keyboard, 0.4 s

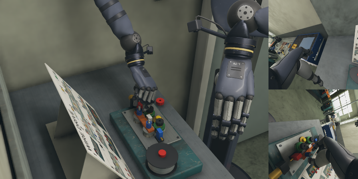R 25 740 846, -27 92 -30, 74 0 -67, 14, tips 15 26 125, 15 67 126, 6 44 74, -10 40 66, -22 39 59. L 194 500 539, 0 100 0, 26 0 97, 96, tips 15 12 123, 21 -106 124, 4 -106 125, -13 -107 122, -28 -104 102. Camera 1739, 0 62 78, 100 0 0

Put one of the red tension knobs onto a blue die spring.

R> d1 r8
